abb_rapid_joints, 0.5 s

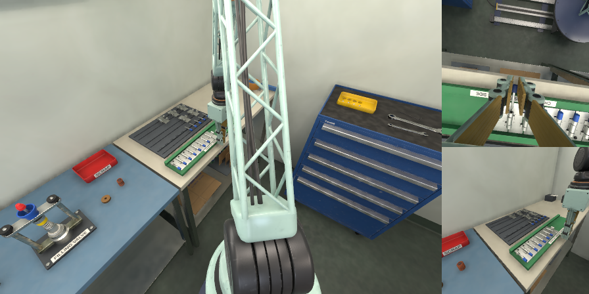R joints 48 38 122 0 20 -48, 464 -474 44, 0 0 -100, -2 100 0, 10. Torso joints 153. Camera 28 143 726, 42 -58 -70, -81 -58 0
MoveAbsJ [47.6,37.9,121.6,-0.1,20.4,-48.5], vmax, fine, tool0;
g_MoveTo 10.2;
Set_torso [153.0];

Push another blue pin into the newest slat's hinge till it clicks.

MoveAbsJ [46.3,38.4,120.0,0.1,21.5,-47.4], vmax, fine, tool0;
g_MoveTo 0.0;
